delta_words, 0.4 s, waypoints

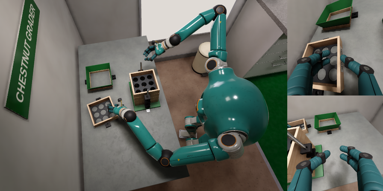R 20 930 802, -76 64 -3, -3 0 100, 24, tips 0 -21 145, 12 20 147, -12 20 147. L -203 1043 469, -55 62 56, 84 39 38, 24, tips 0 21 146, 12 -20 146, -12 -20 147. Base. Camera 1114, 0 88 47, 100 0 0

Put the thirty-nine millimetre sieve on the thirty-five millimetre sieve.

R open 1t500500500i500500500m500500500 L left 5 down 33 away 8 close 1t500500500i500499500m500500500 B500500500
